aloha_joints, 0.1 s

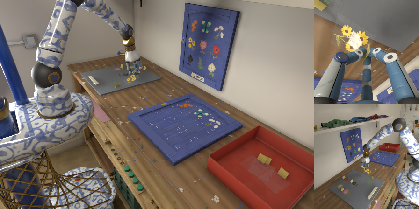R joints -19 26 -5 105 1 38 15, 536 139 98, 22 0 -98, 98 -2 22, 0, tips 0 -8 147, 6 5 147, -6 5 146. Torso joints 494. Base. Camera -41 -865 593, 50 68 -53, 82 -58 3
[-0.324, 0.456, -0.085, 1.825, 0.013, 0.656, 0.260, 0.00, 0.000, -0.008, 0.147, 0.006, 0.005, 0.147, -0.006, 0.005, 0.146, 0.494, 0.000, 0.000, 0.000]

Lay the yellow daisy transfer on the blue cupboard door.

[-0.220, 0.471, -0.070, 1.801, 0.039, 0.660, 0.138, 0.00, 0.000, -0.002, 0.144, -0.001, 0.000, 0.143, 0.000, 0.000, 0.143, 0.494, 0.000, 0.000, 0.000]
